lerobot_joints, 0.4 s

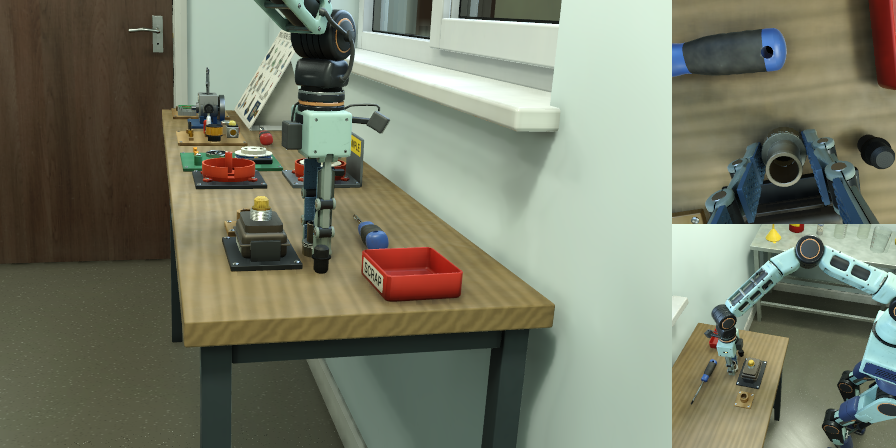R joints 1 71 49 75 -56 59 -142, 572 265 825, 0 0 -100, 32 -95 0, 39. Torso joints 397. Base. Camera 587 -805 1139, 1 96 -26, 100 0 4
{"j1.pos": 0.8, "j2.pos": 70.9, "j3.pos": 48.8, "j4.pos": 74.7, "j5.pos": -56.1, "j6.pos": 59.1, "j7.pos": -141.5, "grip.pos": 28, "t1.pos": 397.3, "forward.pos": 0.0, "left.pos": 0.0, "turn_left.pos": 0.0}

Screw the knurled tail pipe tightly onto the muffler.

{"j1.pos": 1.8, "j2.pos": 67.6, "j3.pos": 50.3, "j4.pos": 76.0, "j5.pos": -54.4, "j6.pos": 61.3, "j7.pos": -142.4, "grip.pos": 20, "t1.pos": 397.3, "forward.pos": -0.1, "left.pos": 0.0, "turn_left.pos": 0.0}
